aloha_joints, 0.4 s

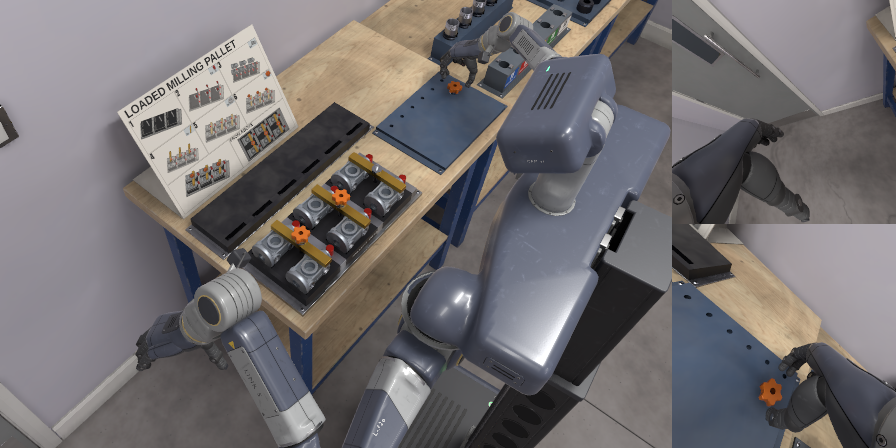R joints 82 79 -93 37 116 -55 -56, 447 -681 53, 0 0 -100, 100 -1 0, 56, tips 15 11 125, 24 82 125, 6 82 125, -10 40 66, -21 39 59. L joints 87 87 -60 107 72 -98 31, 403 438 272, -13 7 -99, -93 -35 10, 96, tips 15 12 123, 21 -106 124, 4 -106 125, -13 -107 122, -28 -104 102. Torso joints 614. Base. Camera -4 662 1215, 31 -50 -81, -83 -56 3
[1.514, 1.515, -1.045, 1.861, 1.253, -1.704, 0.534, 1.00, 0.015, 0.012, 0.123, 0.021, -0.106, 0.124, 0.004, -0.106, 0.125, -0.013, -0.107, 0.122, -0.028, -0.104, 0.102, 1.423, 1.379, -1.620, 0.649, 2.022, -0.952, -0.971, 0.58, 0.015, 0.011, 0.125, 0.024, 0.082, 0.125, 0.006, 0.082, 0.125, -0.010, 0.040, 0.066, -0.021, 0.039, 0.059, 0.614, 0.000, 0.000, 0.000]

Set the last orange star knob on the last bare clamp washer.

[1.514, 1.515, -1.045, 1.861, 1.253, -1.703, 0.534, 1.00, 0.015, 0.012, 0.123, 0.021, -0.106, 0.124, 0.004, -0.106, 0.125, -0.013, -0.107, 0.122, -0.028, -0.104, 0.102, 1.409, 1.334, -1.608, 0.616, 2.010, -0.933, -1.007, 0.41, 0.015, 0.019, 0.125, 0.024, 0.073, 0.125, 0.006, 0.073, 0.125, -0.010, 0.040, 0.067, -0.021, 0.039, 0.059, 0.614, 0.000, 0.000, 0.000]
